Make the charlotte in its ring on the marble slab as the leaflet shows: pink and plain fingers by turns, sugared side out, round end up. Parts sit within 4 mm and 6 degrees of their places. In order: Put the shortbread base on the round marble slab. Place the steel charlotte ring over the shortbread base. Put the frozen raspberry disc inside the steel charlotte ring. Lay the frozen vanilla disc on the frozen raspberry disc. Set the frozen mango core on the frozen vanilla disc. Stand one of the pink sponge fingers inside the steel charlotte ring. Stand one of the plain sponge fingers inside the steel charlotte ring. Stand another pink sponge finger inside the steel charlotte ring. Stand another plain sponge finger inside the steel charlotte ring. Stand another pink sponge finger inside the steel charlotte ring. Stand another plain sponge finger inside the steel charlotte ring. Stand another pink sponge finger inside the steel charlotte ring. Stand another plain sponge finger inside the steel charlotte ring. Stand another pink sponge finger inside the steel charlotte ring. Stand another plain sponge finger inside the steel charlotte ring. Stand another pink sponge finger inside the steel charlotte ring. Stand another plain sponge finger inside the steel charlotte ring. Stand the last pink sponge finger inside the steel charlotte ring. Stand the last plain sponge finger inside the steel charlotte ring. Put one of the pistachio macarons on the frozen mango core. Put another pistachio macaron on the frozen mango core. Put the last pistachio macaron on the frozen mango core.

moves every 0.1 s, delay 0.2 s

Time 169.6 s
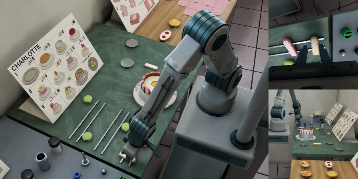C547 R495756403483598513446502416031e548625420

hold
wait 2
R500501500499500498500
R500501500498500497500
R500502500497500496500
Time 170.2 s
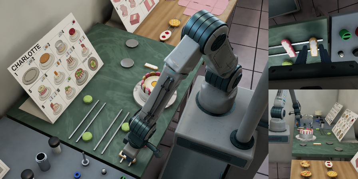C547 R495756403483598512447501415031e547625420

R500502500497500495500
R501503500496500494500
R500503499496500494500
R501502500496500494500
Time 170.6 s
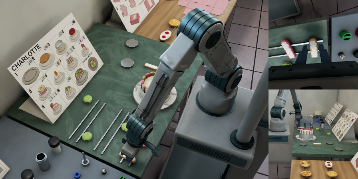C547 R495757403488599509447501415031e544626424

R501502499496500495500
R501502500497501495500
R500503500497500496500
R500505500498500497500
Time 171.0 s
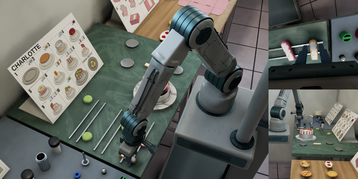C547 R495758403496600503447501415031e539626428

R500508500
R500508500
R500507500
R500504501
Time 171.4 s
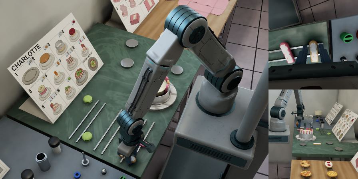C547 R495760403500600500446500416031e535628430

hold
R500500500
R500500500500500500490
hold
hold
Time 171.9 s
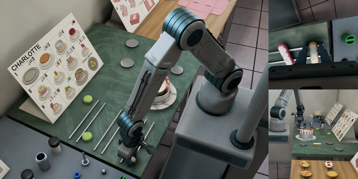C547 R495762403500600500446500416031e534629429

hold
hold
hold
hold
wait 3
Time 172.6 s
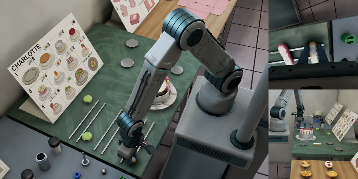C547 R495762402500600500446500416022e534629429

R500493501
R500486503500501500500
R499484514500506500500
R497488527500512500500
R495492542500519500500
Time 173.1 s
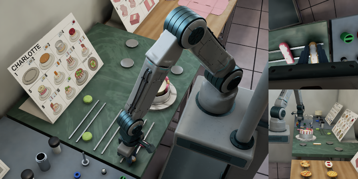C547 R495759403500600500446500416022e536627430

R494494551500523500500
R493496560500527500500
R492497564500529500500
R492499567500530500500
